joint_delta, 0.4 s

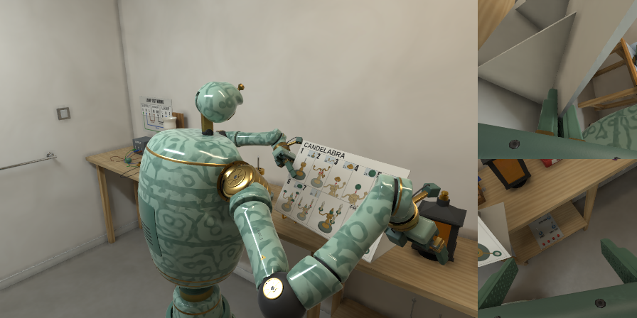R joints -41 58 82 120 119 -103 31, 337 -556 306, 64 1 -77, 1 -100 -1, 110. L joints 87 37 -77 105 141 -61 3, 434 -16 289, -19 -84 -50, -86 -10 50, 3. Torso joints 319. Base. Camera -335 -882 726, 49 82 -31, 86 -51 -1

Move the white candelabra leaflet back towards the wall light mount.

R500500500501500500501500 L464653544643567461470497 B500500500
